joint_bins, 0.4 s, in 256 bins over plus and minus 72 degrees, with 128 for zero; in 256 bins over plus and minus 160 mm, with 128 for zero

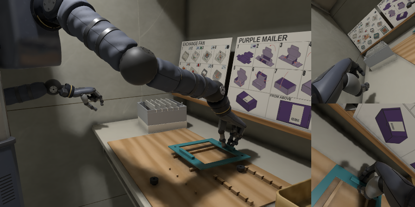R joints -13 59 3 76 49 -44 25, 408 -629 844, -10 6 -99, 84 -53 -12, 15, tips 15 31 124, 23 59 125, 7 62 125, -10 41 57, -21 40 52. L joints -25 9 -33 124 -17 -29 10, 370 -5 929, 47 -24 -85, -76 39 -53, 12, tips 15 -28 124, 15 -66 125, 6 -44 74, -10 -40 66, -21 -40 59. Torso joints 821. Base. Camera -427 -875 1189, 81 54 -22, 55 -83 -3

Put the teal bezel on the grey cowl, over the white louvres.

124 133 130 132 131 126 132 0 128 128 128 128 128 128 127 127 128 128 129 127 128 129 127 128 128 128 128 128 128 128 31 128 128 128 128 128 128 128 128 128 128 128 128 128 128 128 128 128 128 128
